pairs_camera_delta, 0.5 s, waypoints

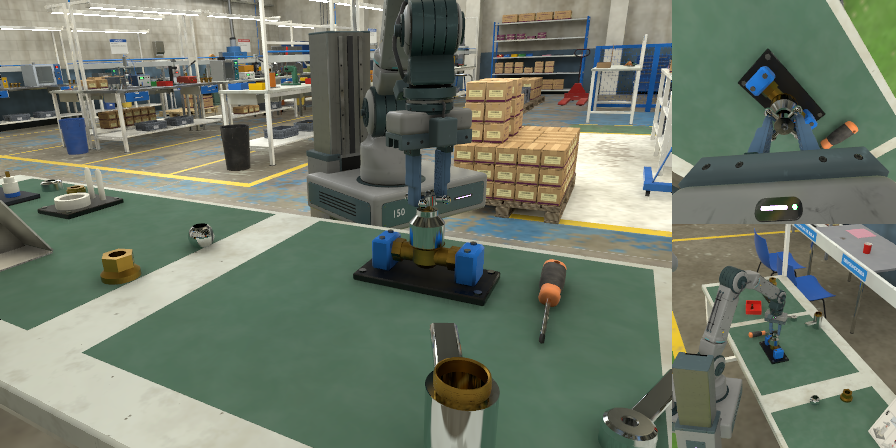R 132 -41 708, 4 95 32, 93 -15 34, 32. Base. Camera 325, -4 -95 -32

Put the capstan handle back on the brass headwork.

position x=-2 y=+3 z=+0 rotation rx=+0.1 ry=+0.2 rz=+0.1 grip=-32 | base forward=+0 left=+0 turn_left=+0.0
